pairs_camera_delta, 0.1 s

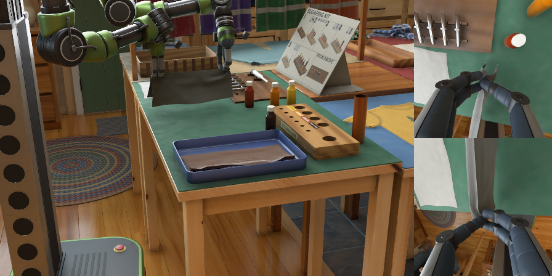R -172 -219 1838, -4 78 63, 23 62 -75, 0, tips 0 -5 141, 12 8 145, -12 6 144. L 63 -244 1887, -1 87 49, 23 48 -85, 0, tips 0 3 141, 12 -9 144, -12 -8 144. Base. Camera 1389, -3 -93 -36

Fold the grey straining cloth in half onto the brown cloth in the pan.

R: position x=-2 y=+8 z=+6 rotation rx=+0.1 ry=+0.0 rz=+0.0 grip=+1 thumb thumb_x=+0 thumb_y=+18 thumb_z=-10 index index_x=+0 index_y=-18 index_z=-9 middle middle_x=+0 middle_y=-15 middle_z=-7 | L: position x=+1 y=+6 z=+6 rotation rx=+0.6 ry=+0.0 rz=-0.1 thumb thumb_x=+0 thumb_y=-16 thumb_z=-10 index index_x=+0 index_y=+15 index_z=-7 middle middle_x=+0 middle_y=+17 middle_z=-8 | base forward=+0 left=+0 turn_left=+0.0
